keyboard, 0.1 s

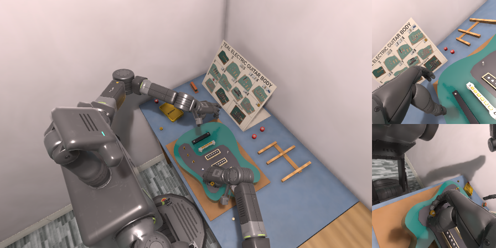R 33 1002 323, 0 100 0, -87 0 50, 11, tips 17 35 123, 23 61 124, 6 61 123, -10 41 60, -21 40 54. L 26 932 619, 0 100 0, -90 0 -43, 79, tips 16 2 125, 21 -92 126, 4 -92 126, -16 -136 106, -28 -60 108. Base. Camera 1890, -7 84 54, 100 9 0

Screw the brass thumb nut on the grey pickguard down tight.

R> f1 q12 x1 thumb 0 -2 0 index 0 1 0 middle 0 1 0 L> x1
